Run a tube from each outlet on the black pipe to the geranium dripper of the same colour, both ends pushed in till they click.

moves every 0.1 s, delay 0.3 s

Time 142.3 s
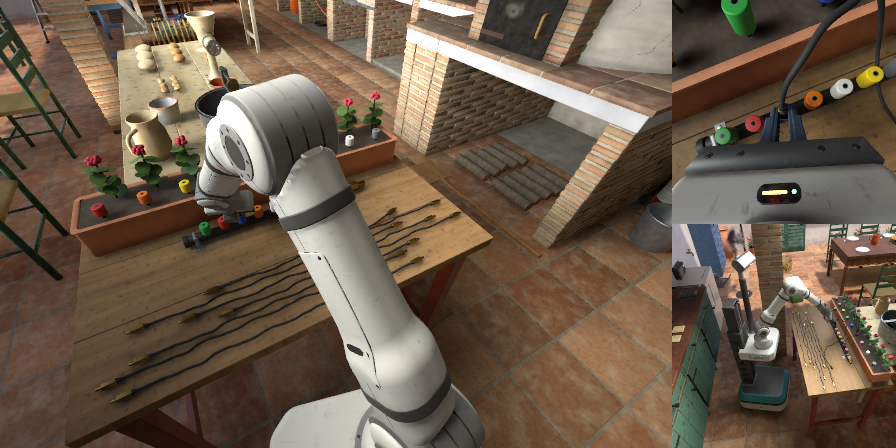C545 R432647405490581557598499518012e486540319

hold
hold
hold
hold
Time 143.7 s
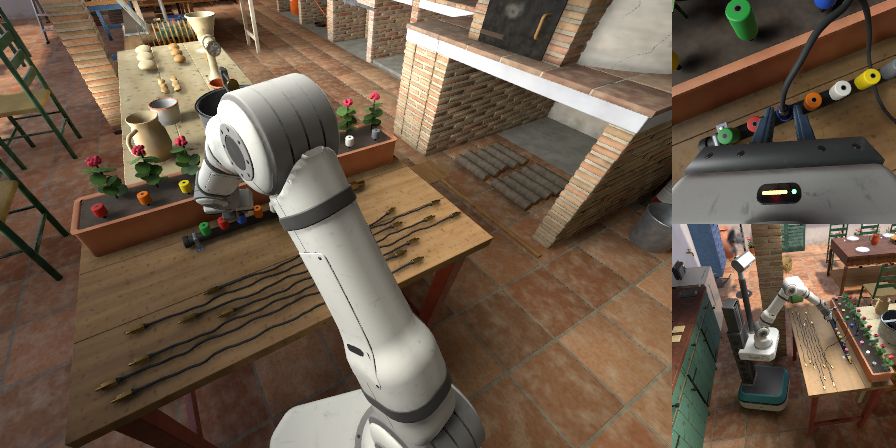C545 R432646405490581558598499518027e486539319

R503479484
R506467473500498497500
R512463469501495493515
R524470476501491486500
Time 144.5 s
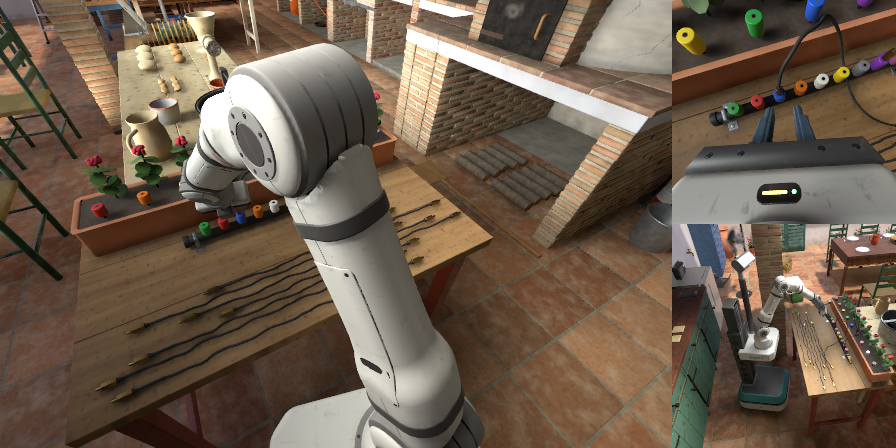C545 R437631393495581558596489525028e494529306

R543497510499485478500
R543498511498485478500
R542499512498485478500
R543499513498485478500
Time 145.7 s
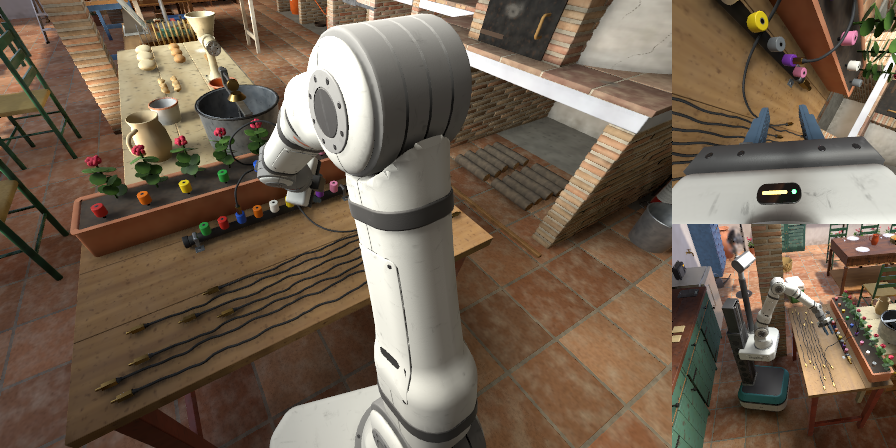C545 R492627405530574560517434573042e509525306

R541501513492486479500
R540503513491487479500
R540504512491487479500
R539507513490487479500
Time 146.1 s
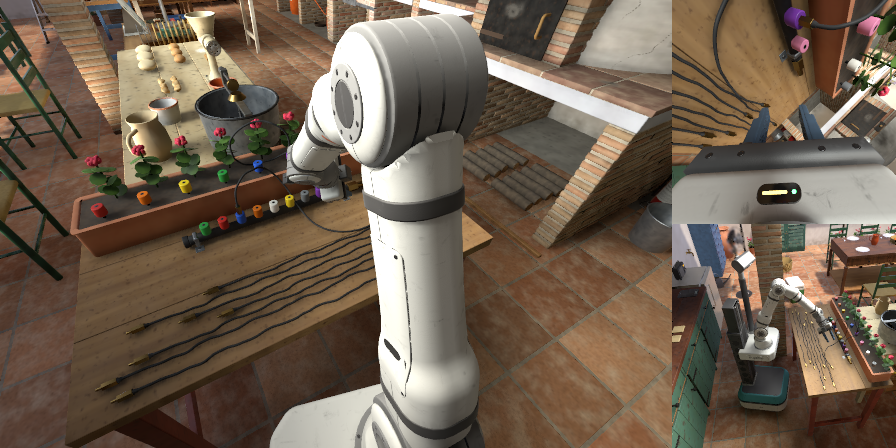C545 R509627410539569560480442579042e513526310

R539511512490488479500
R536517511489488479500
R531523509489489480500
R522533507491491483500
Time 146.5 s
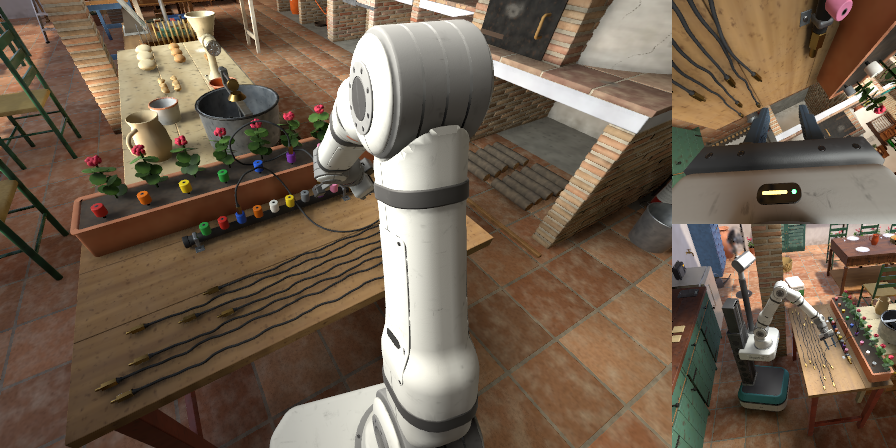C545 R526629416548565560450464579042e516528315

R512540504493493487500
R504535502
R501523500499499498500
R500510499
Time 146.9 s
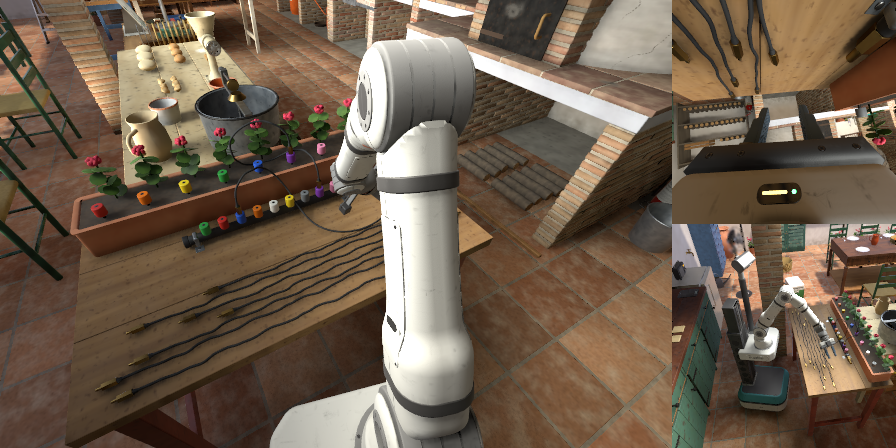C545 R539639420556559559431493572042e518534326

hold
hold
hold
hold
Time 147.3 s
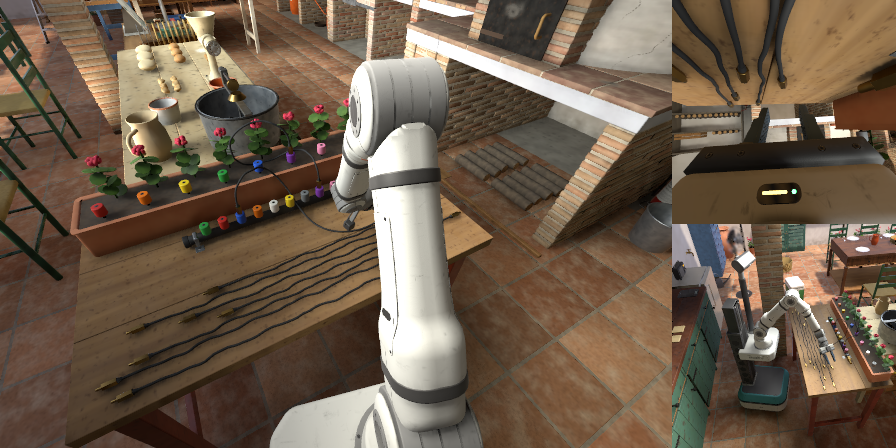C545 R540649420557557558429500570042e517540334

R502509502500500500485
R503518503
R504524504
R503524503
R502518502
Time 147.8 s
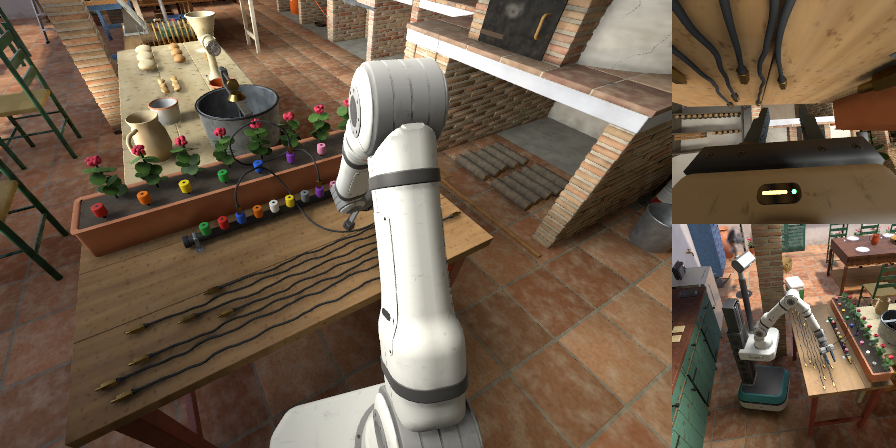C545 R541651421557557558429500570042e516540335

R500511501500499500473
R500505500
hold
hold
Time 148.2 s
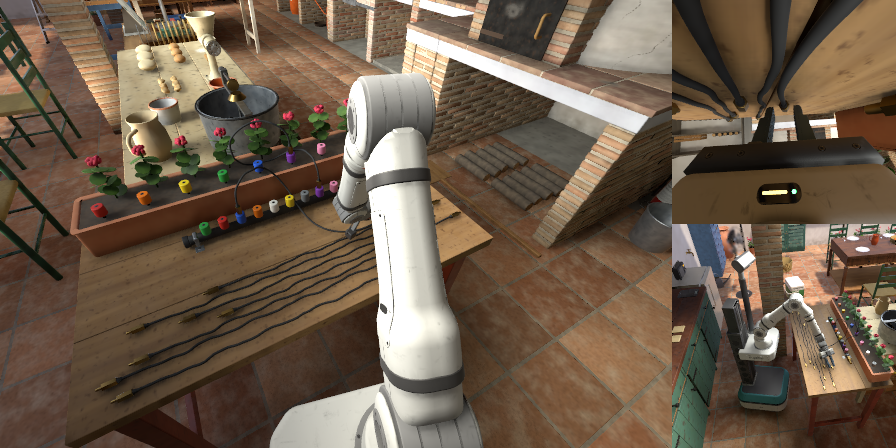C545 R542660422557557558429500570027e516546341

R499499500
R499490500
R500477500500501501500
R500460500500504506500
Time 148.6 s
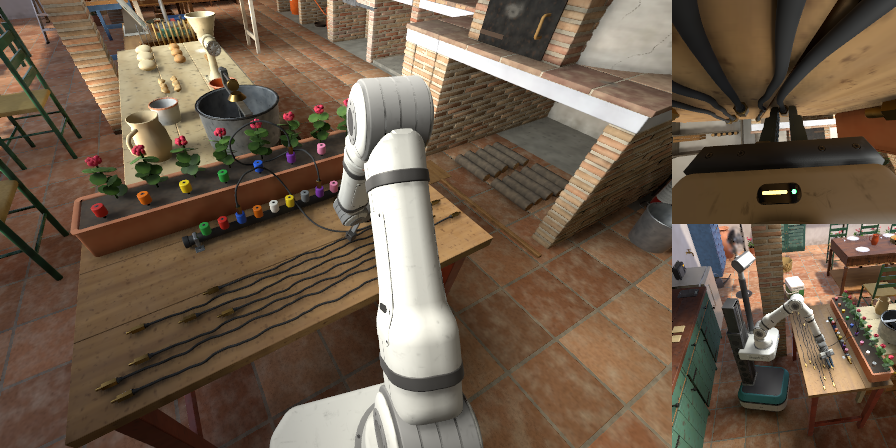C545 R542661422557557559428500570013e516547342

R501448500499508512500
R501441500498511517500
R500441500498513521500
R493443500498515522500
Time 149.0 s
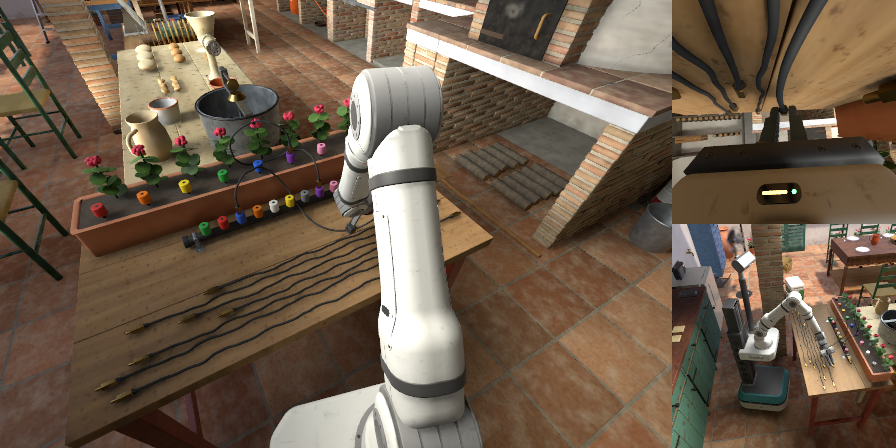C545 R542652422557559557430498571013e517541336

R483447501498515523500
R467458502498514523500
R454469502498514523500
R446478503497515523500
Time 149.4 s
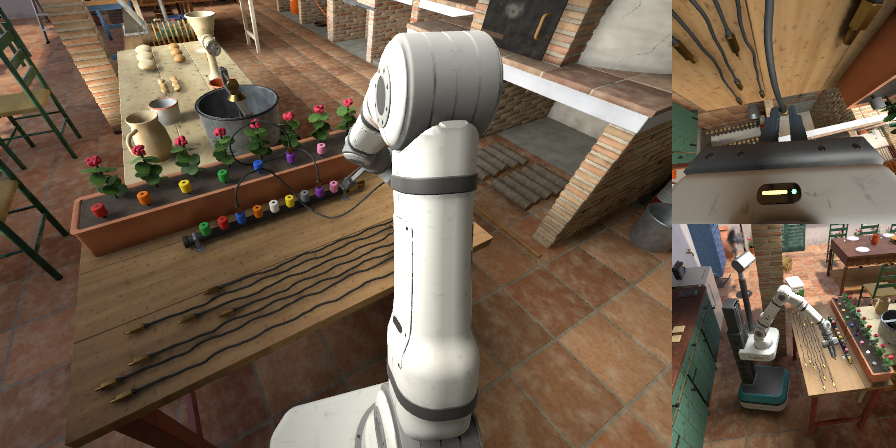C545 R541628422547575546447482583013e522530320

R443483503497515524500
R442488504498515524500
R441491504498515523500
R440494504498515523500
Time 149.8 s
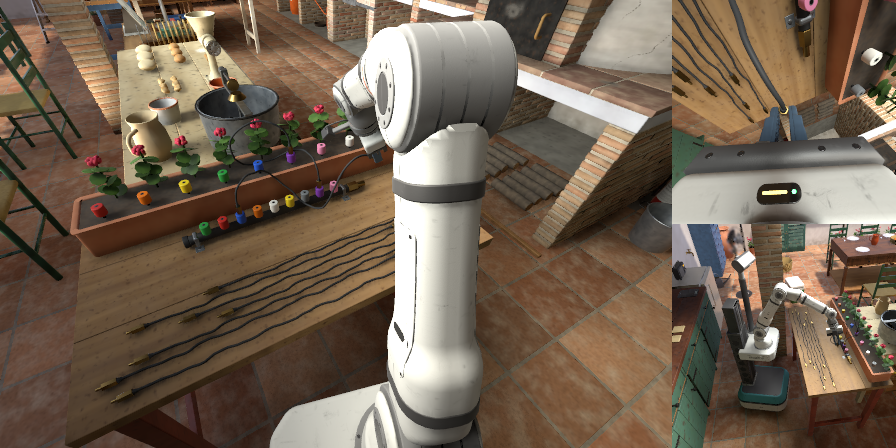C545 R524613423529589535474472592013e521528317

R440495504498514524500
R440496505498515524500
R440498506497515523500
R440502509497515523500
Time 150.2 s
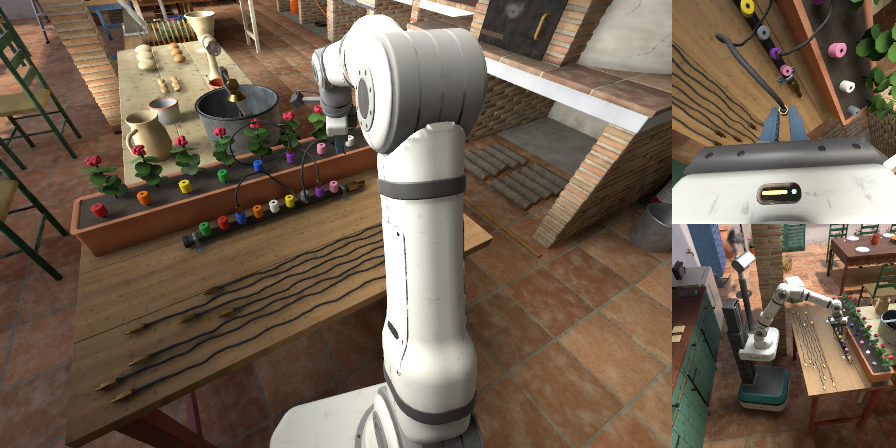C545 R499608425504596529504471596013e517530320

R441506511498515524500
R443512514498515524500
R445517516498514522500
R450525520498512518500
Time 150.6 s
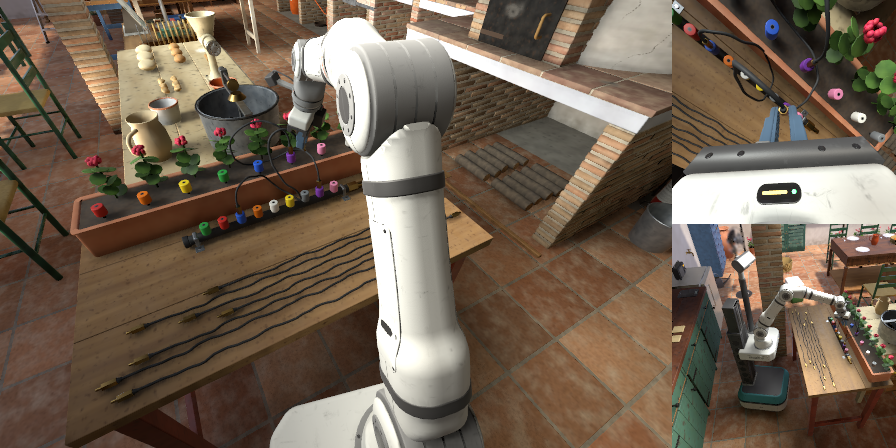C545 R474606427478594528533480592013e513533324

R458530522499509513500
R470527519
R481520512
R491510505
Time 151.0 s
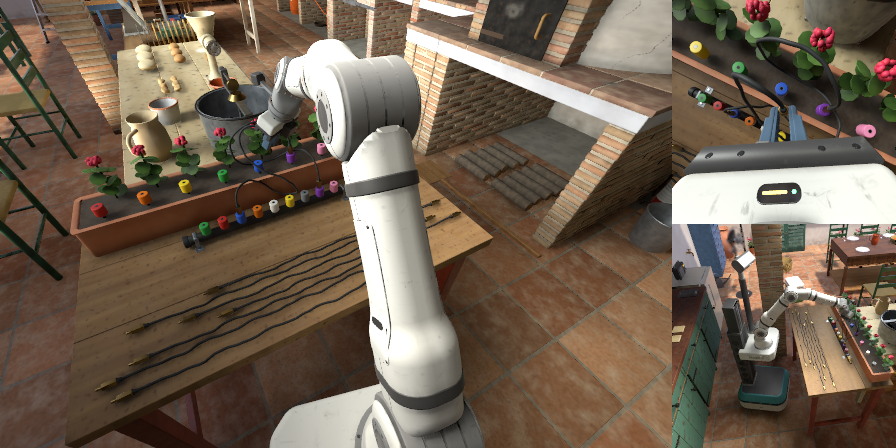C545 R450612434457584531554496584013e507539331

hold
R501501500
hold
hold
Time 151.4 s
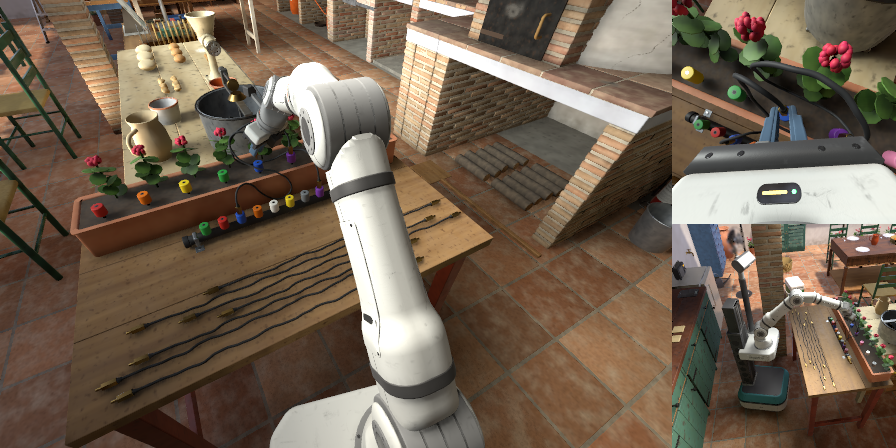C545 R441620440453582533557499582013e502546338

hold
hold
R503504498500500502500
R506507497
R504506499500500502500
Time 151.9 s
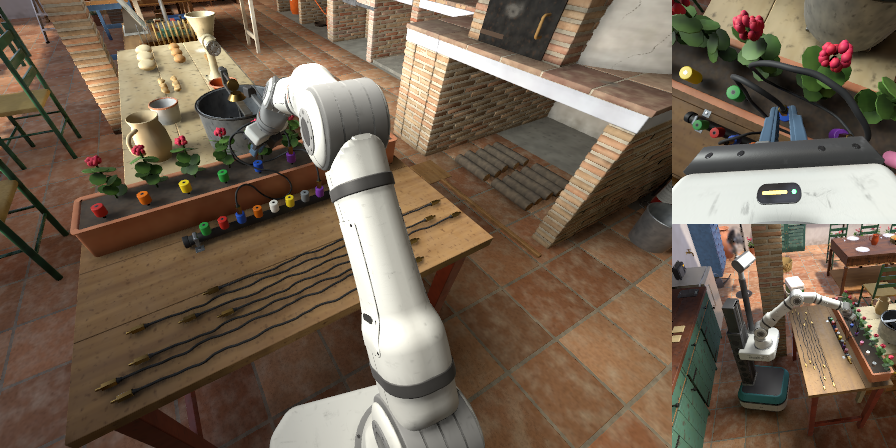C545 R441621440453582533557499582013e502547338

R499504501
R497504502
R497502501
R498502500
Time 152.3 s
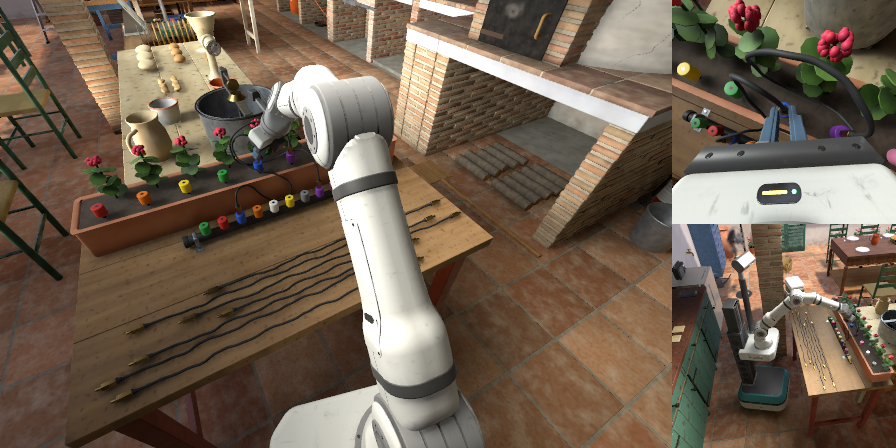C545 R443623439451581533557501582013e503546338

R499504501
R500506500
R500508500
R500511501499500499500
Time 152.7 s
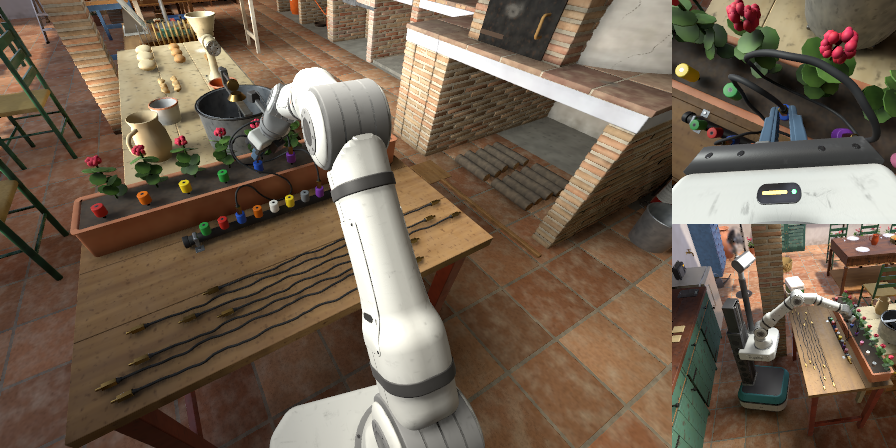C545 R442624440451581533557501582013e502547339

R499514501499501498500
R499515501499507498500
R499516501498515498500
R499517501497523498500
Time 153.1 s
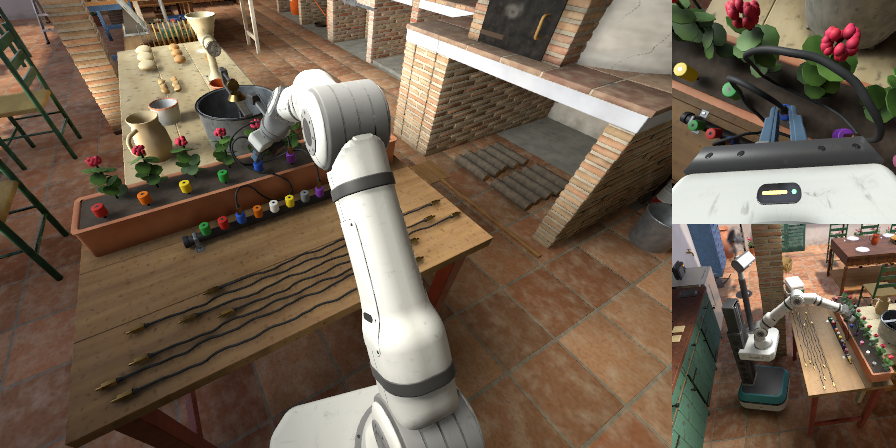C545 R441625440451581533557501582013e502548339

R499518501497527499500
R499518501497521499500
R499518501497511499500
R499518501497496499500
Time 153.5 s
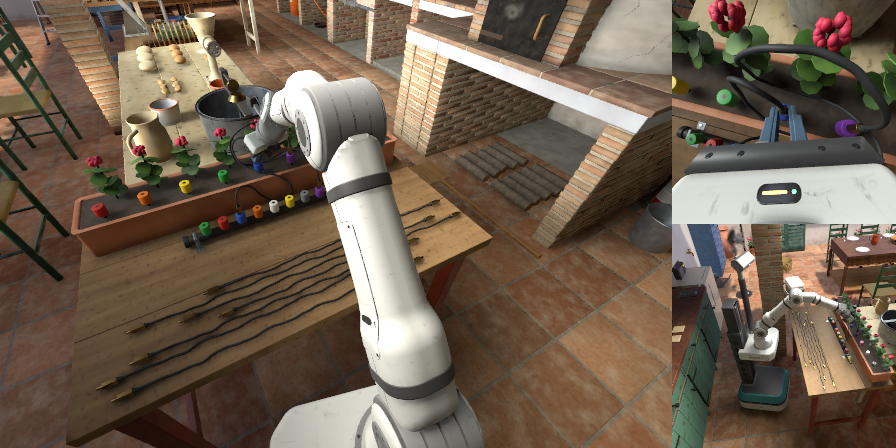C545 R441626441459581542572500569013e500546337

R500520501498482498500
R500520501498475498500
R500520501497476498500
R500519500497483497500
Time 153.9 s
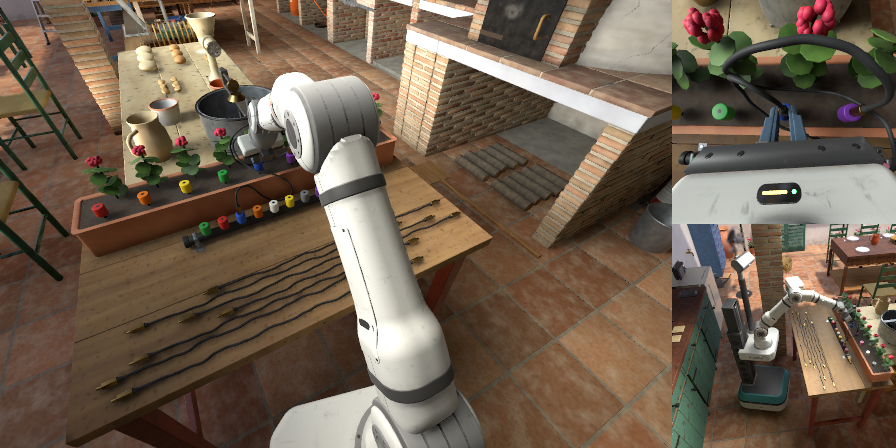C545 R441627441466581548582501557013e498545335

R500517500498490497500
R501512500498496498500
R501506500498499499500
R501502500
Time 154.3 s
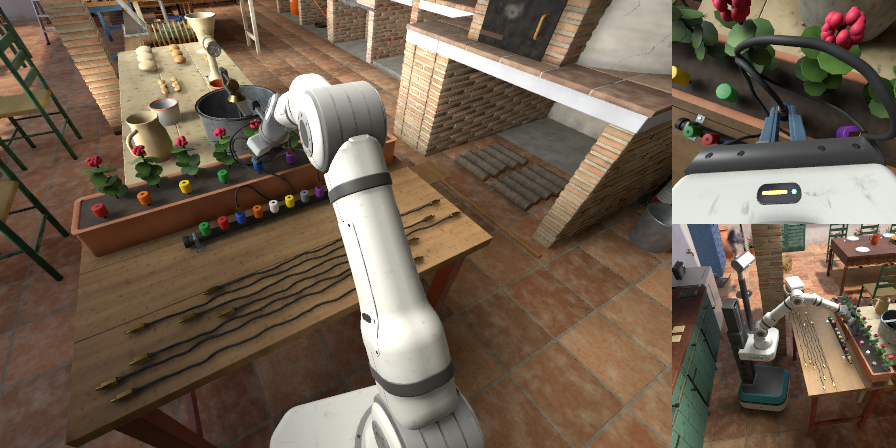C545 R441628441452580536560500580013e501548340

R501499500499500500500
R501498500
R501498500500501500500
hold
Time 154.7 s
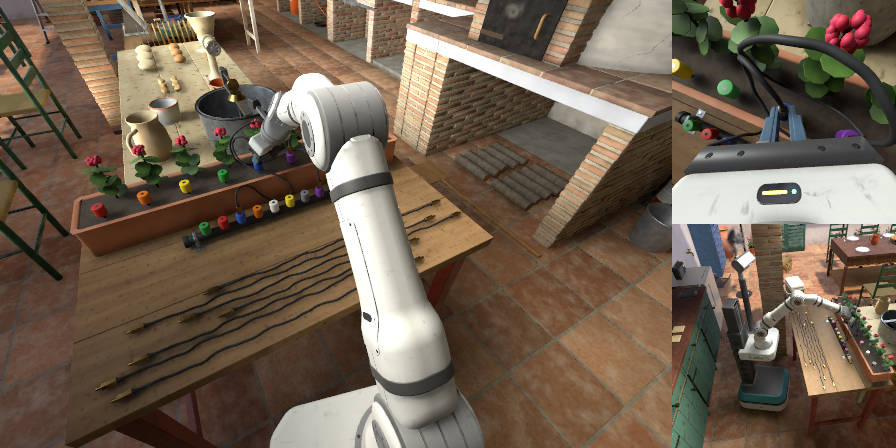C545 R441628440451581533557501582013e502548340

hold
hold
R501498500500500500515
hold
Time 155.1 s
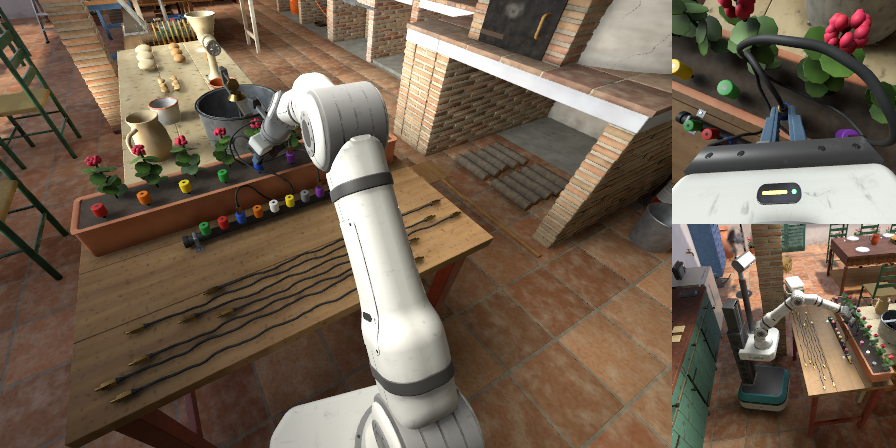C545 R442628440451581533557501582012e502548339

R501499499
hold
R503496497
R508487494
R517476488499501500500
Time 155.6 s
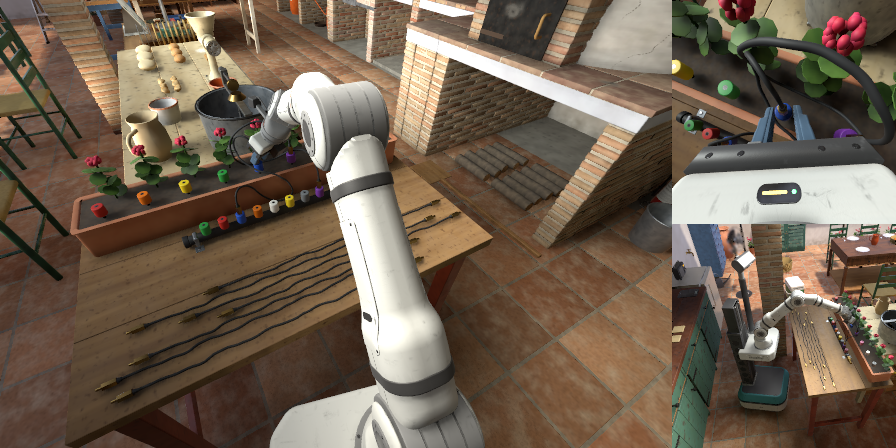C545 R442627440451581533557501582027e502548339

R528468480496503500500
R532467474491508500515
R530473470485513501500
R519484466480516501500
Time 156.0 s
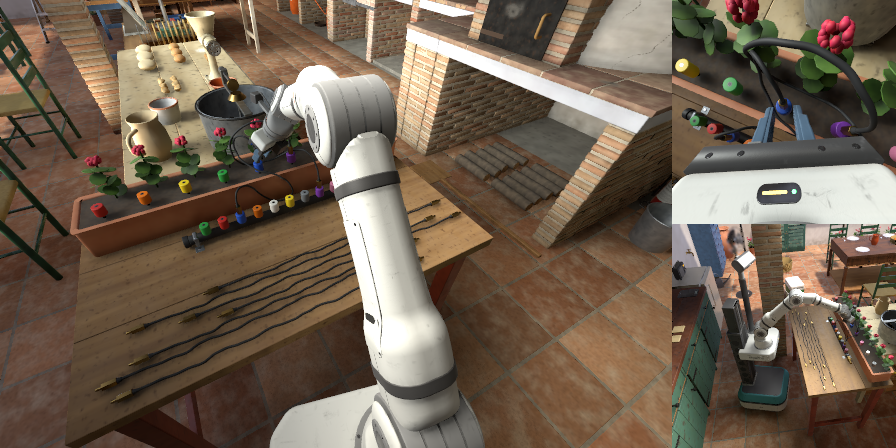C545 R445622437451581533558502582027e505544336

R508492461478517501500
R498497458478517501500
R491500457479517501500
R487503459479517501500
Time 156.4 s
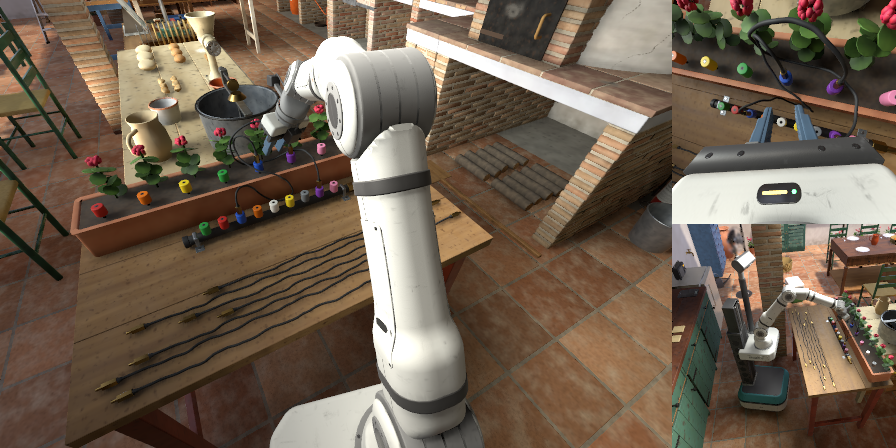C545 R457611425455586525570517569036e511535326

R485504460479517502500
R484505460479517502500
R483505460479517501500
R481506461478517501500
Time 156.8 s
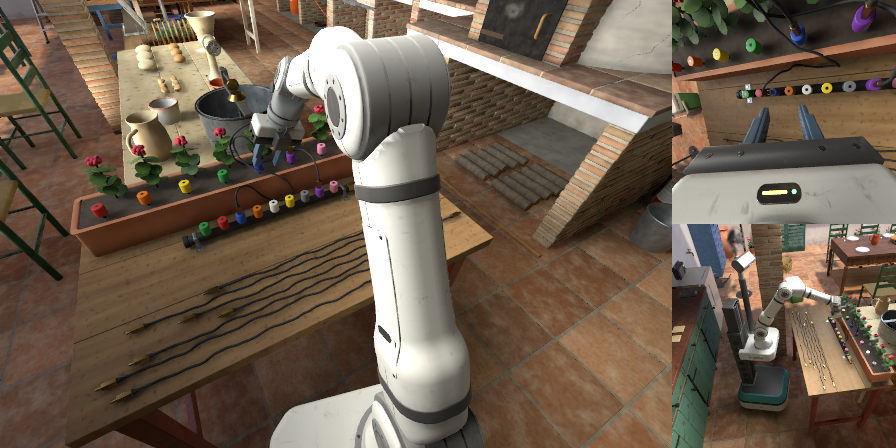C545 R454611408458590508584535541042e510531320

R481506462478517502500
R481506463479517502500
R481507462479517502500
R481509463479517502500
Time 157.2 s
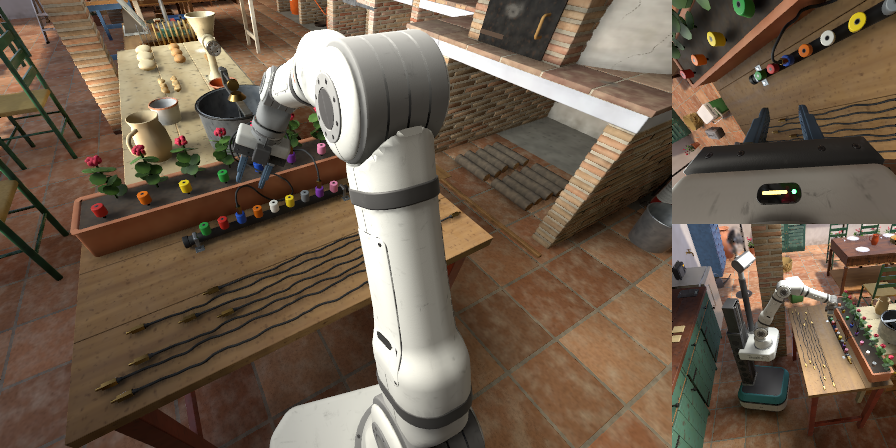C545 R447613391457590491590544506042e509529316

R482510464479517501500
R482511464479517501500
R482513465479517502500
R483517467479517502500
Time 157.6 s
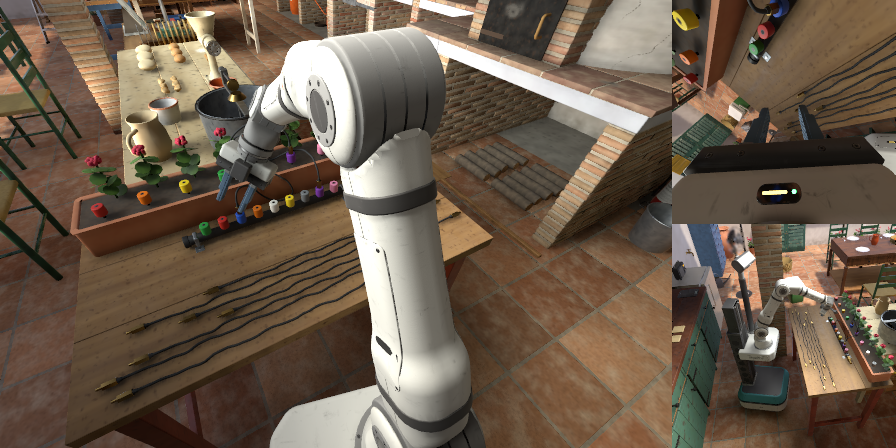C545 R439616375450584476585542470042e507529314

R484521469479517502500
R486527473480517501500
R490533481480517501500
R495539489481516502500
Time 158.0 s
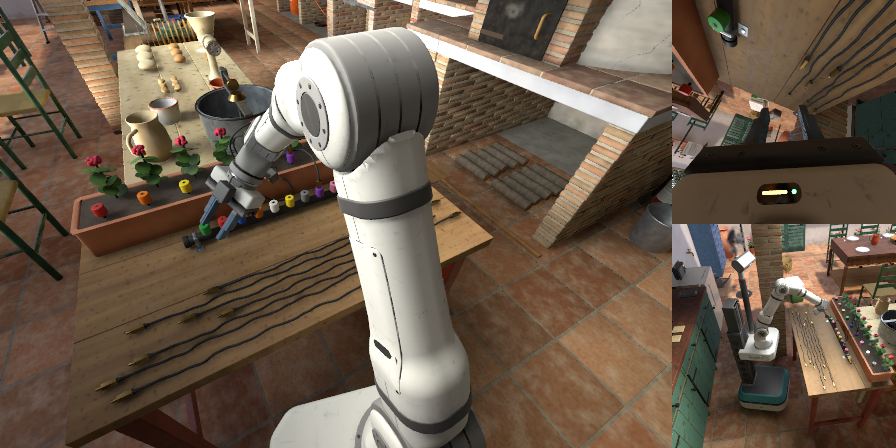C545 R432622360442574466573529438042e505529312

R498545497483513502500
R500542500489509501500
R500532501495505500500
R500519499
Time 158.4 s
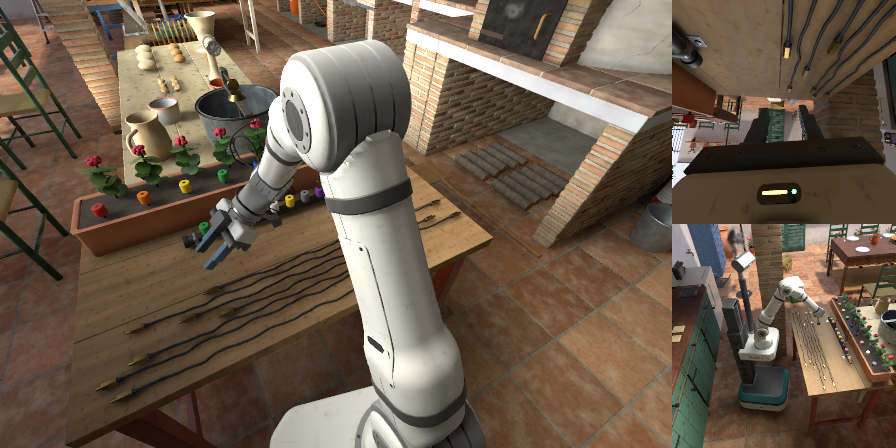C545 R427635351431562462554509417042e501533318

R500508499
hold
hold
hold
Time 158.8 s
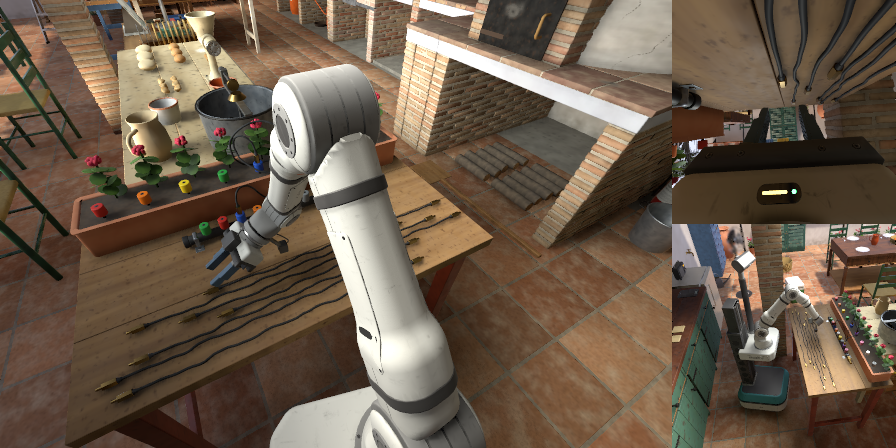C545 R427649351427557462547500412042e496540327

hold
R494503497500499500478
R486506493
R477512488
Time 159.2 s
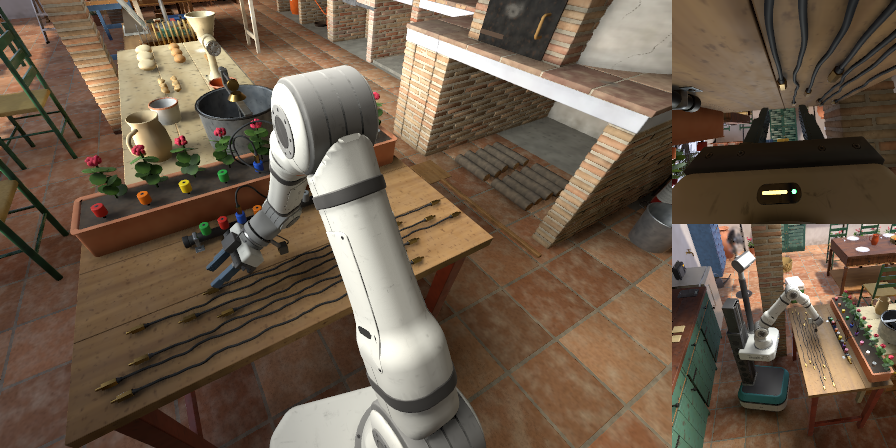C545 R427650351428557462547500412042e496540327

R473516486
R477518488
R485518492
R493513496
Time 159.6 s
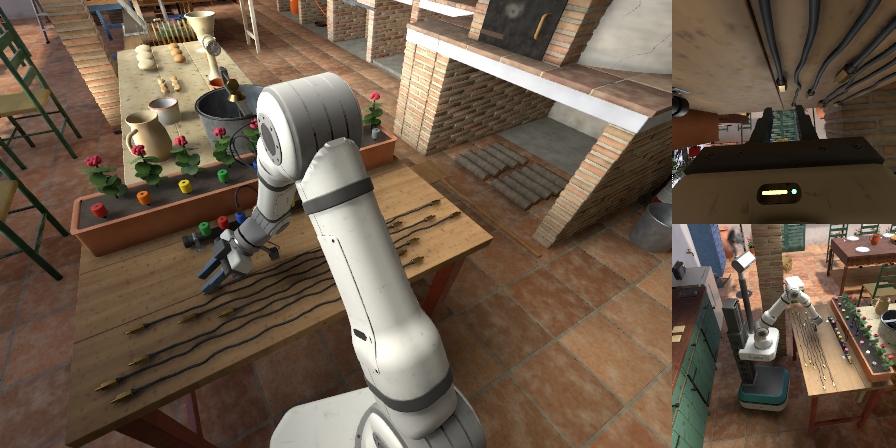C545 R420653348428557461548500412027e492542328

R498509499
R506504502
R513501506
R519499509
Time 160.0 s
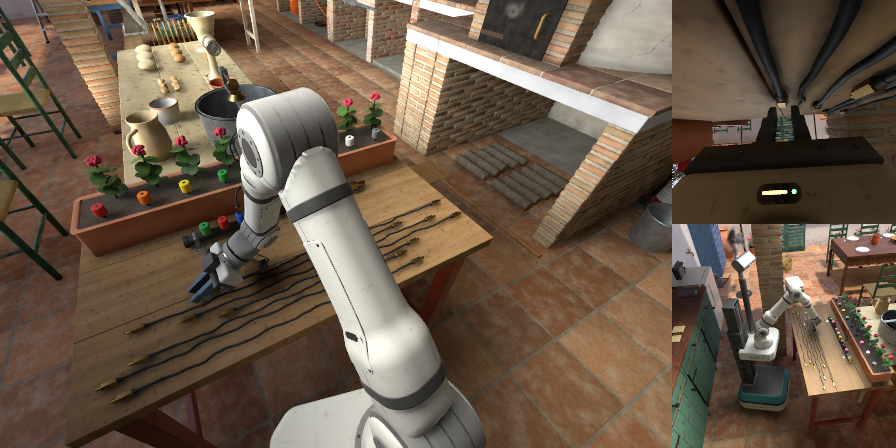C545 R415660345428557461548500412020e486547329

R520499510
R518500509
R515501508
R509502505
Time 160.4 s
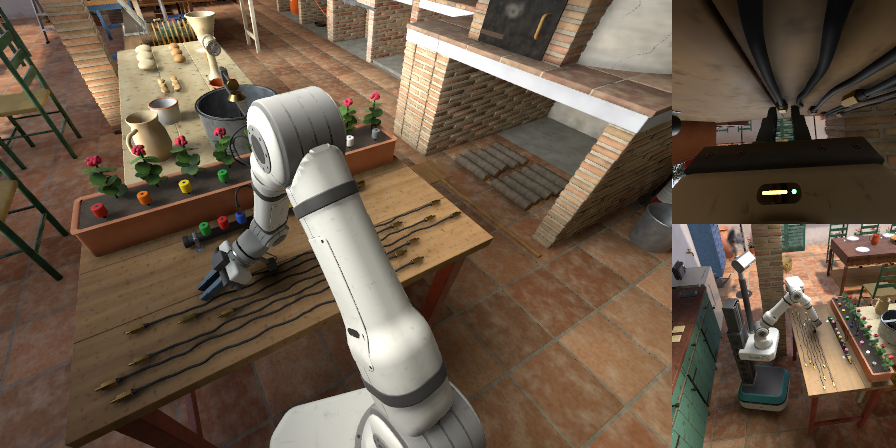C545 R420660347428557461547500412020e488547331

R503503501500500500480
hold
R500503499
hold
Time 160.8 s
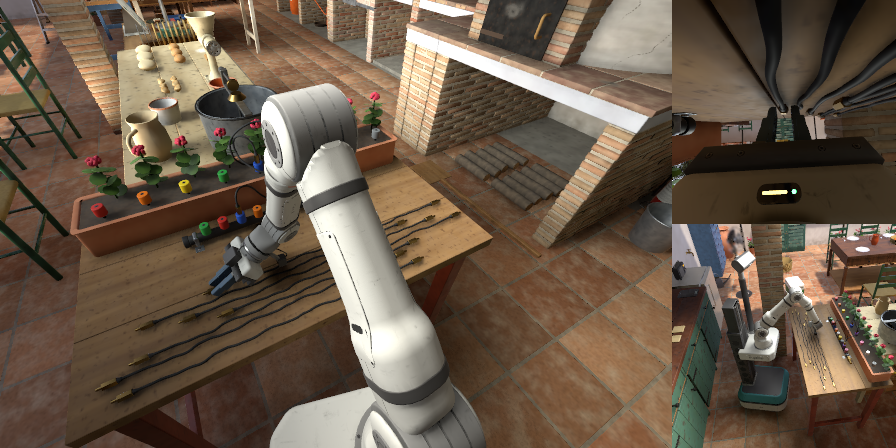C545 R425660350428557461547500412020e491547333

hold
hold
R499500500
R499492500501499499500
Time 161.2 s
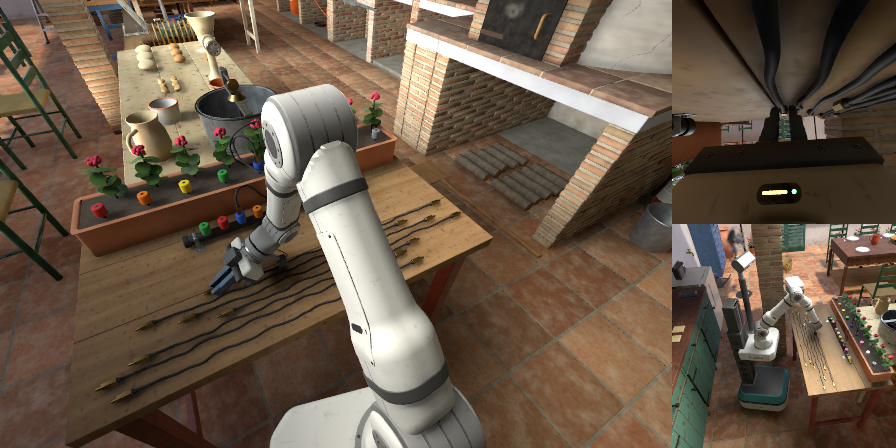C545 R425661350427557461547500412013e491547333

R499481499502498499500
R500473499508495497500
R500471499514491495500
R499471499518488493500
R500472500519486492500
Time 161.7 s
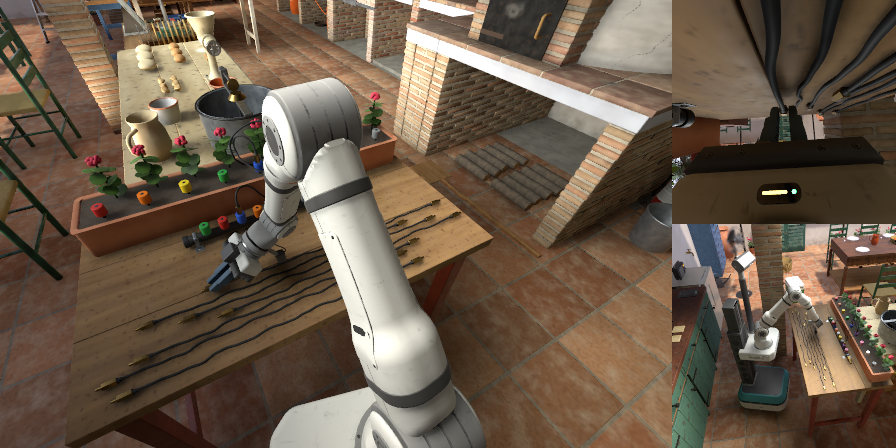C545 R425656350429559461549502413013e492545331

R499474503520486492500
R498475506520486492500
R496477509520486492500
R495479513520486492500
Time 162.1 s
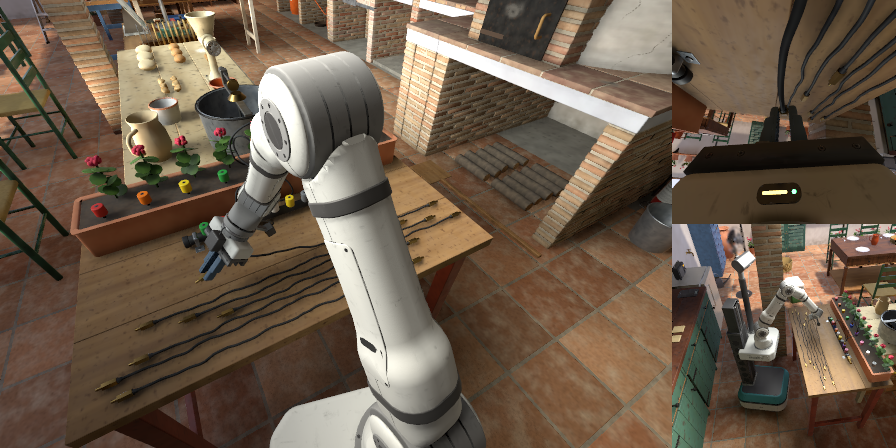C545 R425644350443575467565517426013e496535318

R493481517520486492500
R492484520520487492500
R492487521520487492500
R492490522520486492500
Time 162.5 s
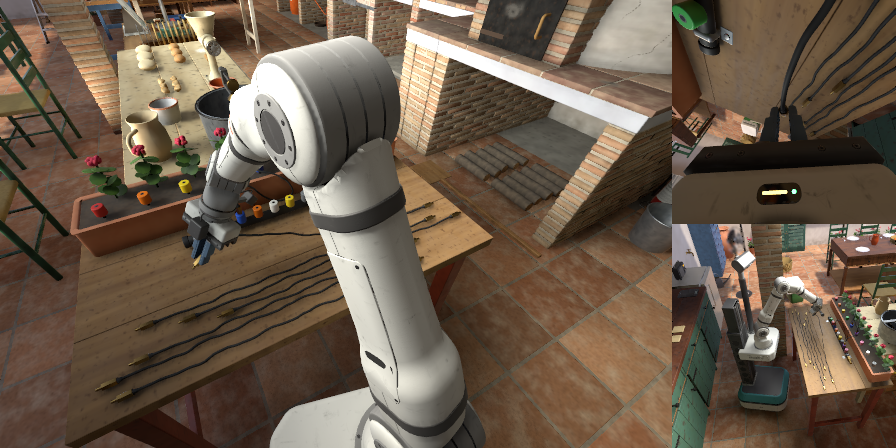C545 R424635355457588481581528448013e497529309

R492492523520486492500
R491494524521486492500
R491495525521486492500
R491498525520486492500
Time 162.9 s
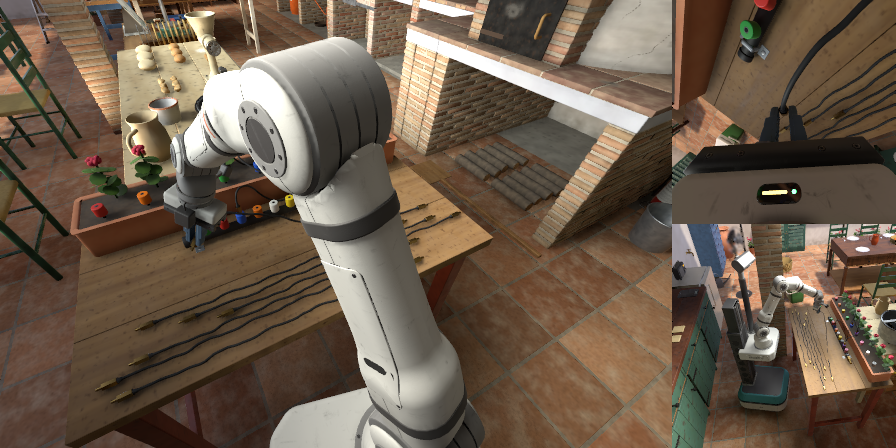C545 R420630364470595501592529474013e495529306

R492502525520487492500
R492505525521487492500
R492508524521486492500
R492512524520486492500
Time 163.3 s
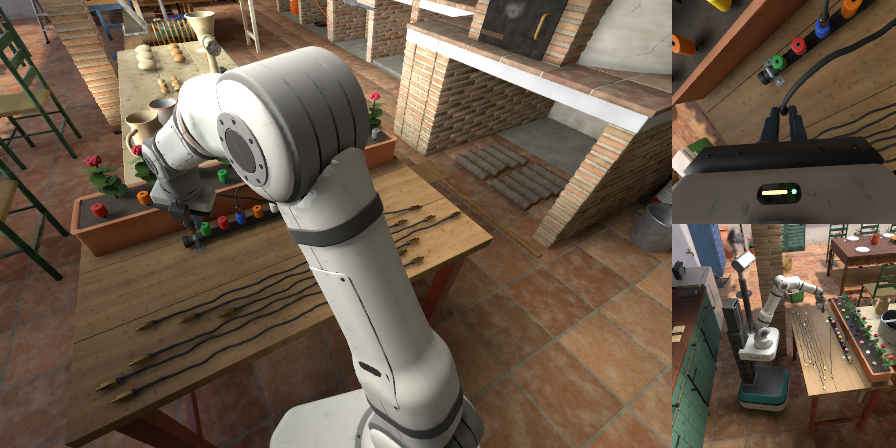C545 R416628375479595524598522502013e491530305

R492516525517488493500
R492519525514491495500
R494518521509495497500
R496515515
